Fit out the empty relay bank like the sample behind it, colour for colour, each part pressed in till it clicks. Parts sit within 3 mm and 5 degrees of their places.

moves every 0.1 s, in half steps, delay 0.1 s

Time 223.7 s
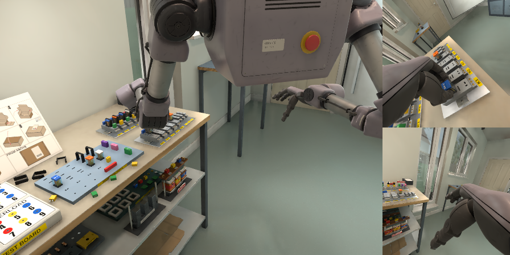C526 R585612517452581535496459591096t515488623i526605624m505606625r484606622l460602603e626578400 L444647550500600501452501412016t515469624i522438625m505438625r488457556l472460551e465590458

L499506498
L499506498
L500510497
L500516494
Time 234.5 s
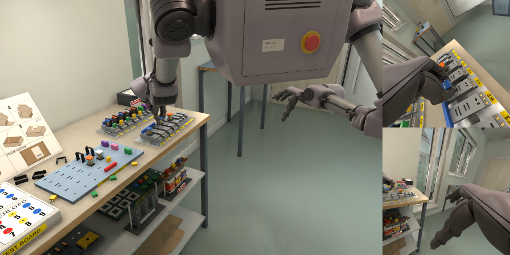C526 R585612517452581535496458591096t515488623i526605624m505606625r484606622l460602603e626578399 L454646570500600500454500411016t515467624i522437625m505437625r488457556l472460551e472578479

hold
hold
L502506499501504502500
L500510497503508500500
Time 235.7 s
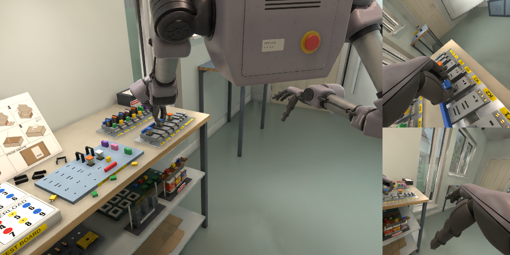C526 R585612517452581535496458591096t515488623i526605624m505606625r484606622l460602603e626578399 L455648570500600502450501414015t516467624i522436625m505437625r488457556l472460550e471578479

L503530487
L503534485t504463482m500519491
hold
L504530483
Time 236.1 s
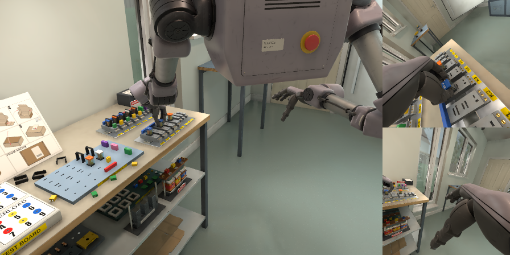C526 R584612518452581535496458591096t515488623i526605624m505606625r484606622l460602603e626578400 L455650570500600503450502414015t516467624i522436625m505437625r488457556l472460550e471579478

hold
hold
L502516490t502480493i499509497m500510496
L500506494t501500500i500501500m500501500
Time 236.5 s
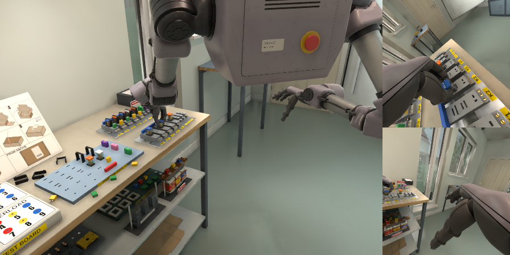C526 R584612518452581535496458591096t515488623i526605624m505606625r484606622l460602603e626578400 L455650570500600502450502414016t515467624i522436625m505437625r488457556l472460550e471579478

L500502497t500501500i500499500m500499500
L500500500
L499498498t500500499
Lt500501500i500499500m500499500
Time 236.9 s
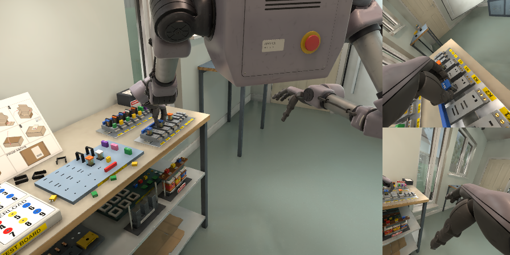C526 R585612517452581535496458591096t515488623i526605624m505606625r484606622l460602603e626578400 L455649570500600501450501414020t516470624i522434625m505435625r488457556l472460550e471578479

Lt500504500i500496500m500496500
Lt500506500i501494500m500495499r500502505l500501504
L500498500m500497499r500503506l500501505
L501496502t500502500i500499500m500499500r500503507l500501504
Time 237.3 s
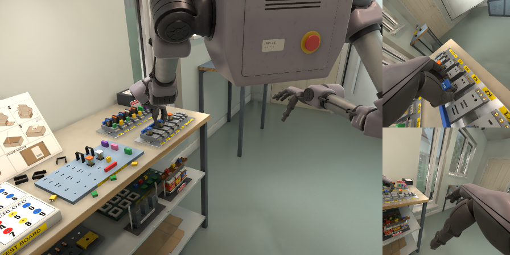C526 R585612517452581535496459591096t515488623i526605624m505606625r484606622l460602603e626578400 L454649570500600501450501414030t515475624i523428625m505430625r488459560l472460554e471578479

L501484502m500501501r500501505l500501504
L500470500i500503501r500500504l500501504
L497458497i500502500l500501504
L494450490500494500500i500502500l500501502
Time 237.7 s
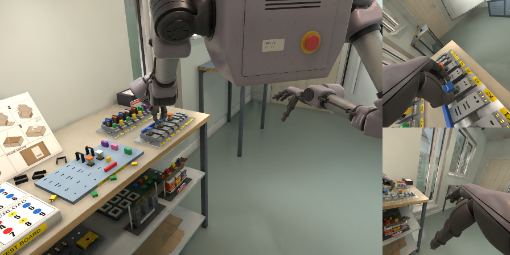C526 R585612517452581535496459591096t515488623i526605624m505606625r484606622l460602603e626578400 L454644570500600501450501414029t515475624i522430626m505431626r489460565l473462559e472580477

L478442464500478500500
L461438431499462498500
L445448403499448498500
L438462392499440498500
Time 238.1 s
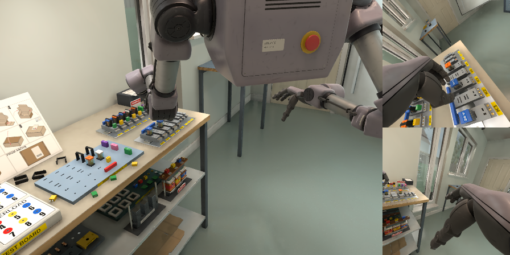C526 R585612517452581534495459591096t515488623i526605624m505606625r484606622l460602603e626578400 L447631557499600501472501404029t515475624i522431625m505431626r489460566l473462559e471590461

L436478389499436498500
L436488389499436498500
L433496386497434500500
L435502388497436500500
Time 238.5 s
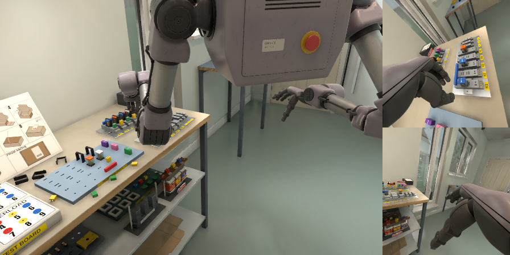C526 R585612517452581534495459591096t515488623i526605624m505606625r484606622l460602603e626578400 L434628534500600501518501402029t515475624i522431625m505431626r489460566l473462559e466597436

L436510389500436500500
L435518388500436500500
L436526389500436500500
L434536391497436500500
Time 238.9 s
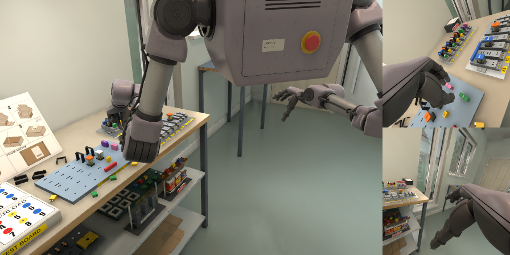C526 R585612517452581534495459591096t515488623i526605624m505606625r484606622l460602603e626578400 L421631511500600501560501420029t515475624i522431625m505431626r489460566l473462559e459595413

L441554398497440500500
L447568409500446500500
L467568439500464500500
L482560466500480500500
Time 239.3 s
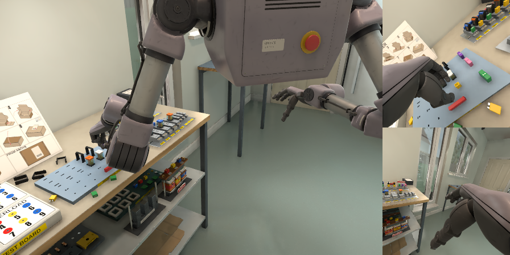C526 R585612517452581534495459591096t515488623i526605624m505606625r484606622l460602603e626578400 L410643492500600500585500447029t515475624i522431625m505431626r489460566l473462559e456591401

L495536491
L499516498
L498504501
hold
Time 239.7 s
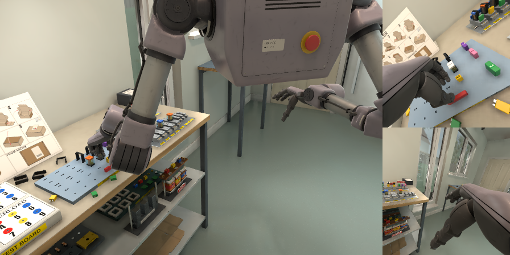C526 R585612517452581535496459591096t515488623i526605624m505606625r484606622l460602603e626578400 L409648491500600500586500450029t515475624i522431625m505431626r489460566l473462559e458592401

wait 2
L512508493t500498501i500503500m500504500
L521518488t500497501i500504500
L524532488t500496500
L513536494t500490498i500505499m500505498r500500499l500500499
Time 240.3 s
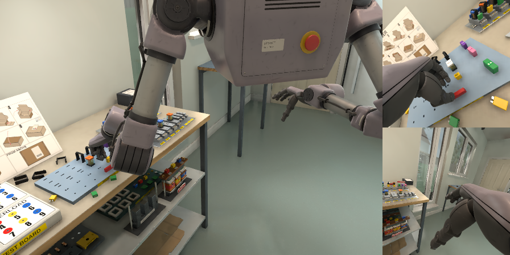C526 R585612517452581535496459591096t515488623i526605624m505606625r484606622l460602603e626578400 L411650490500600500586500450025t516474625i522434625m505434626r489460566l473462559e460592400

L504530499t499498500i500501500m500501500r500500501l500500501
L500522500m500499500r500500501l500500501
L500512500
L500506500t500502500i500499500
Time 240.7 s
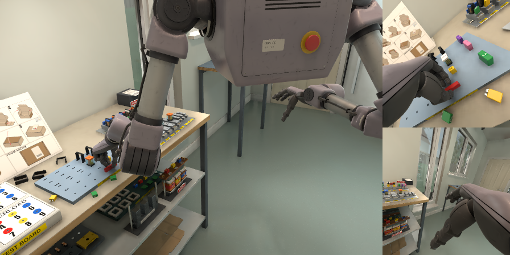C526 R585612517452581535496458591096t515488623i526605624m505606625r484606622l460602603e626578399 L413657489500600500586500450019t515470624i522436625m505436625r489460566l473462560e464594401

hold
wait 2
Lt500498500i500501500m500501500
Lt500495500i500504500m500505500
Lt500495500
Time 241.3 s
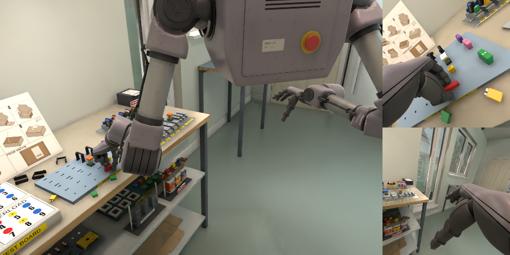C526 R585612517452581535496459591096t515488623i526605624m505606625r484606622l460602603e626578399 L413657489500600500586500450019t515470624i522436625m505436625r489460566l473462560e464594401

Lt500495500i500504500m500505500
Lt500496500i500505500m500505500
Lt500496500m500505500
Lt500501500i500505500m500501500
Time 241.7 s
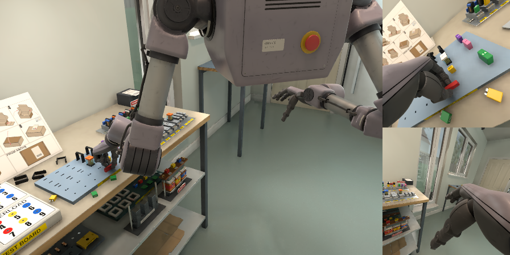C526 R585612517452581535496459591096t515488623i526605624m505606625r484606622l460602603e626578400 L413657489500600500586500450009t515465624i522441625m505441625r489460566l473462560e464594401

Lt501493498i500503499m500503499r500500499l500500499
Lt503477491i499510496m500510495r500500497l500500498
Lt505463481i499516492m500517490l500500497
Lt506461478i498520491m500519489r500500497
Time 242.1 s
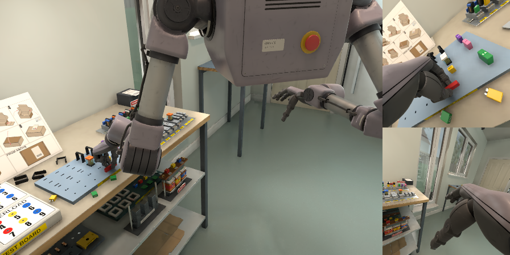C526 R585612517452581535496459591096t515488623i526605624m505606625r484606622l460602603e626578400 L413657489500600500586500450005t515463624i521443625m505443625r489460564l473462559e464594401

Lm500520489r500500497l500500498
Lt506463479i498520490r500500497l500500498
Lr500500497l500500498
Lm500520488r500499497l500500498
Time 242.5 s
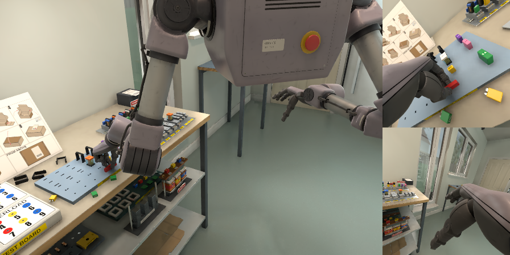C526 R585612517452581535496459591096t515488623i526605624m505606625r484606622l460602603e626578400 L413657489500600500586500450003t515462624i521443625m505443625r489460561l473462556e464594401

hold
L500496500r500499497l500499498
L500484500
L498466501
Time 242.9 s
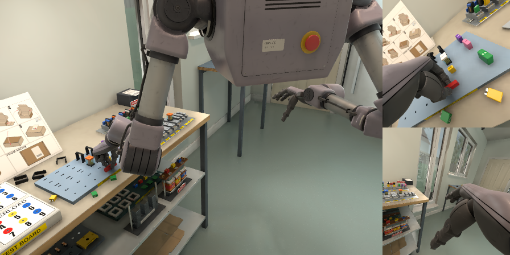C526 R585612517452581535496459591096t515488623i526605624m505606625r484606622l460602603e626578400 L413656489500600500586500450003t515462624i521443625m505443625r488459557l473462553e464594401

L492440506r500499499l500499498
L483418517
L459412542498498501500
L441426563498494501500
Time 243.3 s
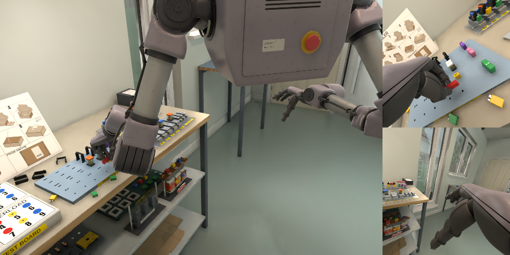C526 R585612517452581535496459591096t515488623i526605624m505606625r484606622l460602603e626578400 L410643491500600500586500450003t515462624i521443625m505443625r488458556l472461551e456591402

L443460563
L459494545500496500500
L478508521
L494506508
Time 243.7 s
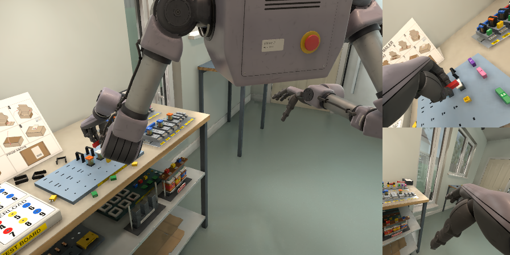C526 R584612517452581535496458591096t515488623i526605624m505606625r484606622l460602603e626578400 L400636502500600500588500453003t515462623i521443625m505443625r488458556l472461551e450591413

L498502501500500500500
hold
hold
hold
